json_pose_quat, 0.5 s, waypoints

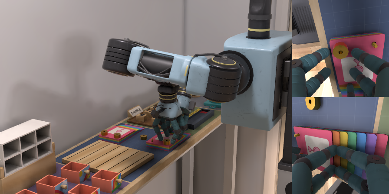R 380 -131 842, 1 54 -84, 1 -84 -54, 0, tips 19 -10 131, 19 1 126, -19 -2 126, -19 -14 130. L 350 -40 860, -1 -8 -100, 99 -14 0, 33, tips 19 25 131, 19 -24 132, -19 -24 131, -19 23 131. Base. Camera -336 1298 1455, 48 -83 -29, -87 -50 -1
{"right": {"position": [0.380, -0.131, 0.842], "rotation": [0.280, -0.960, -0.002, -0.003], "gripper": 0.000, "thumb": [0.019, -0.010, 0.131], "index": [0.019, 0.001, 0.126], "middle": [-0.019, -0.002, 0.126], "ring": [-0.019, -0.014, 0.130]}, "left": {"position": [0.350, -0.040, 0.860], "rotation": [0.025, 0.754, 0.656, -0.030], "gripper": 0.033, "thumb": [0.019, 0.025, 0.131], "index": [0.019, -0.024, 0.132], "middle": [-0.019, -0.024, 0.131], "ring": [-0.019, 0.023, 0.131]}, "base": [0.000, 0.000, 0.000]}

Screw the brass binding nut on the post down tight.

{"right": {"position": [0.379, -0.130, 0.835], "rotation": [0.277, -0.961, -0.003, -0.001], "thumb": [0.019, -0.005, 0.129], "index": [0.019, 0.003, 0.128], "middle": [-0.019, 0.001, 0.127], "ring": [-0.019, -0.007, 0.128]}, "left": {"position": [0.368, -0.030, 0.857], "rotation": [0.041, 0.251, 0.967, -0.009], "thumb": [0.019, 0.024, 0.131], "index": [0.019, -0.025, 0.132]}}
